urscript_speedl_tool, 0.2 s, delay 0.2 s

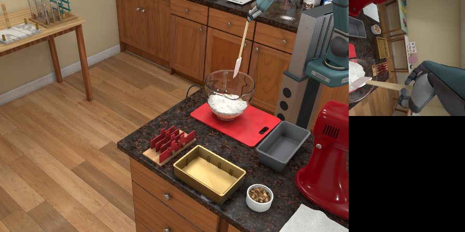R 300 542 1367, -57 80 20, -41 -6 -91, 7, tips 18 30 108, 18 58 111, 6 45 63. Base. Camera 1915, 1 60 80, 100 -1 0

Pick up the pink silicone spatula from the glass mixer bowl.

speedl(in_tool([-0.068, 0.065, 0.048, 0.04, -0.04, -0.17]), a=5)
rq_move(255)
set_thumb([0.000, 0.000, 0.000])
set_index([0.000, 0.000, 0.000])
set_middle([0.000, 0.000, 0.000])
set_base([0.000, 0.000, 0.00])
